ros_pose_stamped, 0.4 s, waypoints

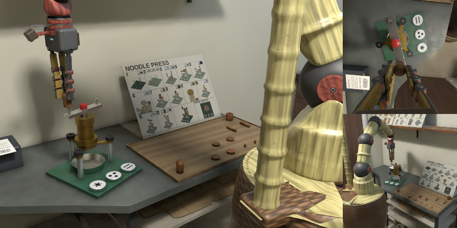R 549 445 1080, 0 0 -100, -94 -35 0, 25. Base. Camera -429 566 1372, 85 -39 -35, -41 -91 1
pose: {position: {x: 0.5492, y: 0.4448, z: 1.0797}, orientation: {x: -0.821, y: 0.570, z: 0.000, w: 0.002}}
gripper: {position: 0.0246}
base: {forward: 0.0000, left: 0.0000, turn_left: 0.000}

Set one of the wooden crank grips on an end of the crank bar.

pose: {position: {x: 0.5492, y: 0.4430, z: 1.0796}, orientation: {x: -0.821, y: 0.570, z: 0.000, w: 0.001}}
gripper: {position: 0.0000}
